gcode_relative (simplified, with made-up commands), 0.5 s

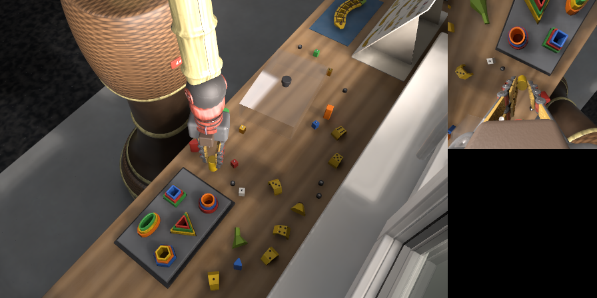R 469 -116 843, 0 -1 -100, -78 -62 0, 24. Base. Camera 859 -409 1684, -39 34 -85, 68 74 -2

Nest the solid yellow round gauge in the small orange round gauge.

G91 G1 X42.9 Y-48.7 Z54.6 A0.3 B0.1 C4.5 S0.2
